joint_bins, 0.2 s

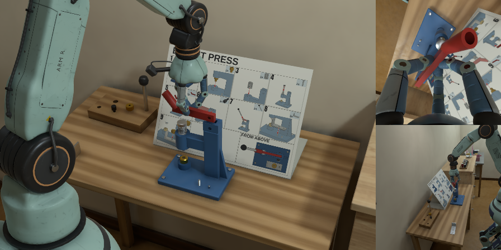R joints 25 15 112 4 48 -22, 381 -184 998, -2 1 -100, 99 -10 -2, 5, tips 0 -18 146, 5 5 143, -6 4 146. Torso joints 279. Base. Camera -676 -530 1748, 77 26 -59, 29 -96 -4

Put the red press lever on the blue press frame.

128 131 126 127 129 127 16 128 128 128 128 128 128 128 128 128 128 128 128 128
